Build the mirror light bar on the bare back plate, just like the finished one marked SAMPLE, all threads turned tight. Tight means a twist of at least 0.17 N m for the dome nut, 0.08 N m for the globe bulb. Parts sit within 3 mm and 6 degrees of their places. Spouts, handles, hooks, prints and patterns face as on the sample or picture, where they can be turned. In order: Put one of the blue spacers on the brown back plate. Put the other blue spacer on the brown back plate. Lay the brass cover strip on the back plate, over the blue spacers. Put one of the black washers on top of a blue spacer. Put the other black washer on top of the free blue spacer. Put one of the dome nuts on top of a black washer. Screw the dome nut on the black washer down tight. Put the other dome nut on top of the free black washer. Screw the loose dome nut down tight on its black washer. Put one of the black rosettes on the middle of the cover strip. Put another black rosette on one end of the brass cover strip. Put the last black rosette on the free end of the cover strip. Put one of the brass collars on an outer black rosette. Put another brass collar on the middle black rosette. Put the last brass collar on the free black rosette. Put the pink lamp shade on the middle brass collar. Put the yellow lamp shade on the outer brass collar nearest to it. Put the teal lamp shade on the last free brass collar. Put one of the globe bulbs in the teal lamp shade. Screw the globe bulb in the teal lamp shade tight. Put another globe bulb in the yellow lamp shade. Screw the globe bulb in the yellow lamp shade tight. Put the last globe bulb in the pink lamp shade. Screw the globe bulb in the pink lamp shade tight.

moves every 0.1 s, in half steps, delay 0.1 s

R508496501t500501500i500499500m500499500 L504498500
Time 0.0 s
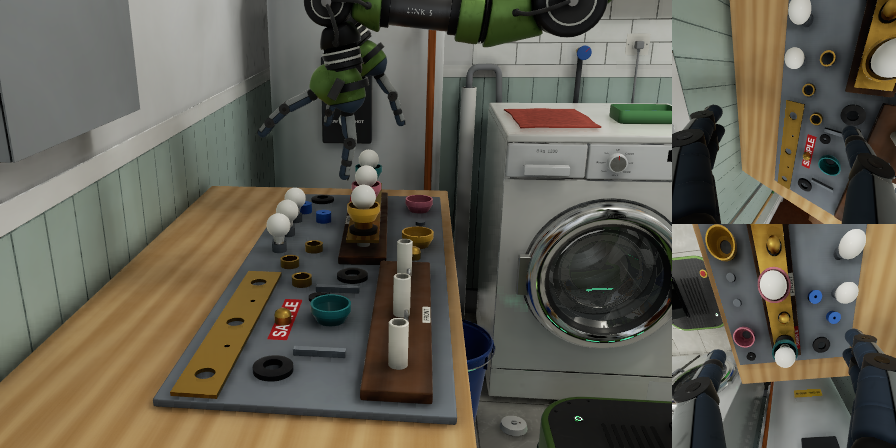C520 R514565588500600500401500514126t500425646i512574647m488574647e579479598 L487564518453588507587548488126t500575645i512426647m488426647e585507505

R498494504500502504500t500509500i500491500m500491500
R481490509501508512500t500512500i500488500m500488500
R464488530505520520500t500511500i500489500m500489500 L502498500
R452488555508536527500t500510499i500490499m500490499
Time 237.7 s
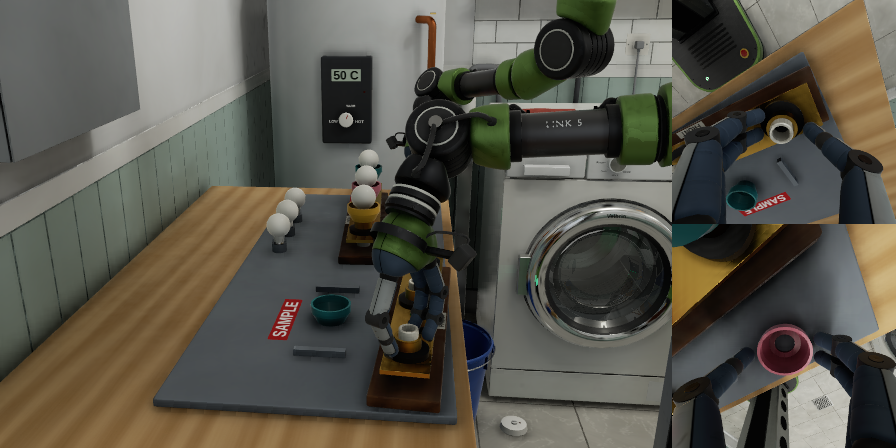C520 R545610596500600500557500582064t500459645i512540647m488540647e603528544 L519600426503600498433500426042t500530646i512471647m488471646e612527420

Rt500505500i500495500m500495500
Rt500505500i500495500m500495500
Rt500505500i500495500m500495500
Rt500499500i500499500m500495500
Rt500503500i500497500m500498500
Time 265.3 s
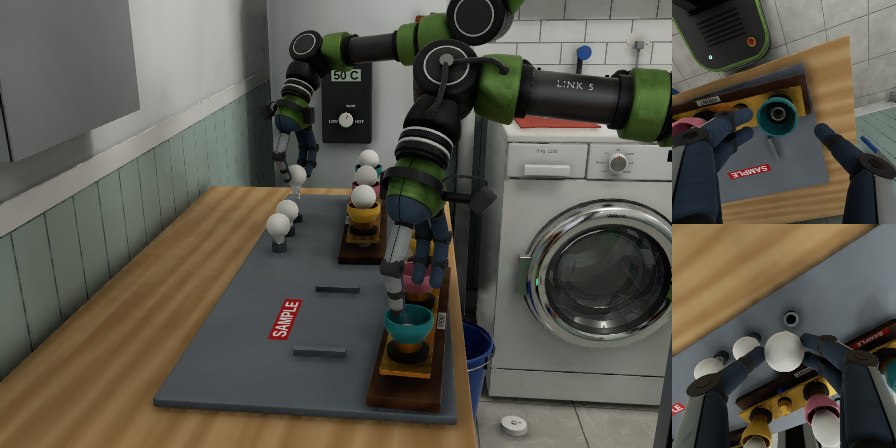C520 R480587576499600500552500586036t500473645i512526647m488526646e565514555 L521583423499600501455500411067t500543645i512458647m488459647e615527419

R534468384500460500500 L511492461500420498500
R534484378500456498500 L511492461500420498500
R534490376500456498500 L511492463502420500500
R534490376498456500500 L512492465514424503500
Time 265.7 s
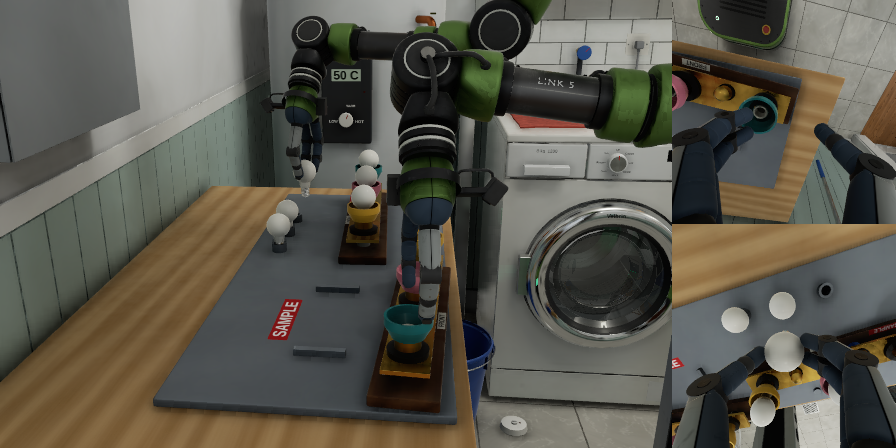C520 R485581555500600501529499596036t500473645i512526647m488526646e572519546 L523582416499600501504501400067t500543645i512458647m488459647e609528422

R536490376498456500500 L512492465526430506500
R536490378498456500500 L514494465535434512500
R536490378500458500500 L514494465537434519500
R534490378500458500500 L516494465533432520500
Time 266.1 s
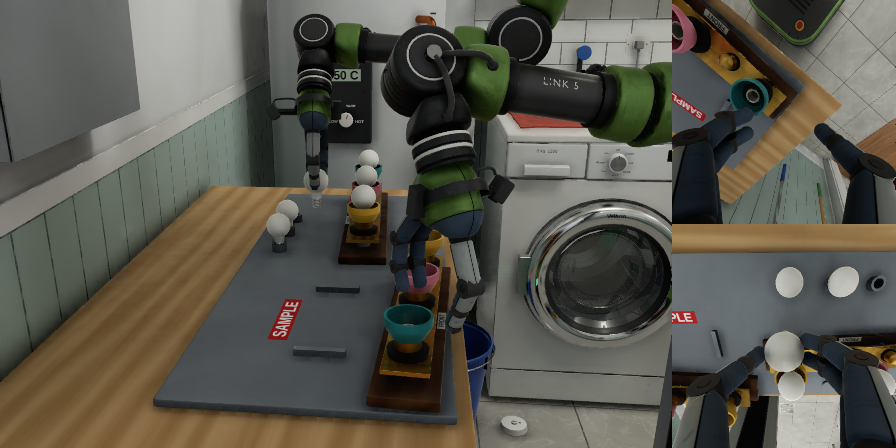C520 R491580532499600500501500600036t500473645i512526647m488526646e577522539 L525581410490598515546518413067t500543645i512458647m488459647e607528424

R534490378500458500500 L514492465527430522500
R534490378498456498500 L516492467519426519500
R534490380498456498500 L514492467513424517500
R534490380498456500500 L516494467509424515500
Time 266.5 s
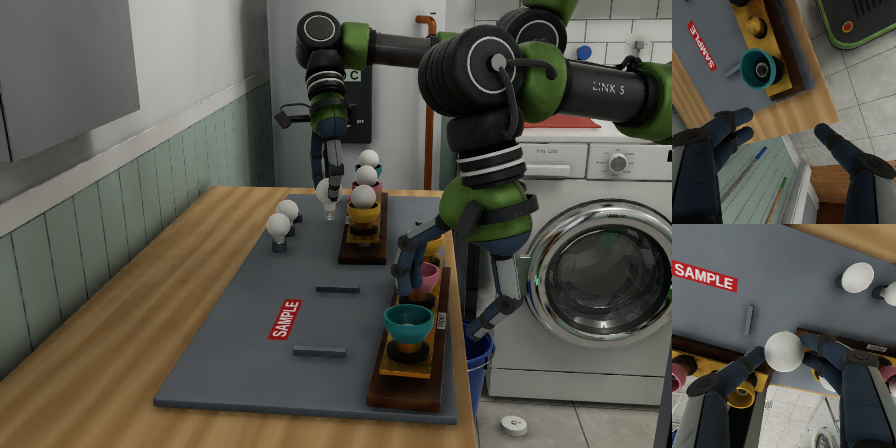C520 R497578510500600501474499597036t500473645i512526647m488526646e579523532 L527579404469593522575538446067t500543645i512458647m488459647e612527429

R534490380498456500500 L514494467507424515500
R536490378498458500500 L516494469505422514500
R536490378498458500500 L514492469503422514500
R536490378500456500500 L514492469499422510500
